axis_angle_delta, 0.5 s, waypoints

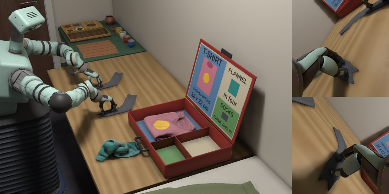R 489 -273 798, 8 2 -100, 99 12 8, 32, tips 13 14 104, 17 58 106, 3 58 105. L 499 5 798, 8 -4 -100, -89 44 -9, 16, tips 13 -25 105, 18 -54 106, 3 -54 105. Base. Camera 43 -1921 1882, 32 80 -51, 92 -38 -2

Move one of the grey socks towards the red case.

right position: -0.1 1.1 2.6; rotation: -0.26 -0.88 0.39 0.7; gripper: 3.3; thumb: -0.1 0.3 -0.1; index: 0.0 0.4 -0.1; middle: 0.0 0.3 0.0
left position: 1.0 0.8 2.4; rotation: -0.21 -0.51 0.83 1.0; gripper: 2.8; thumb: 0.0 0.5 0.0; index: 0.0 -0.5 0.0; middle: 0.0 -0.5 0.0
base: 0.0 0.1 0.0
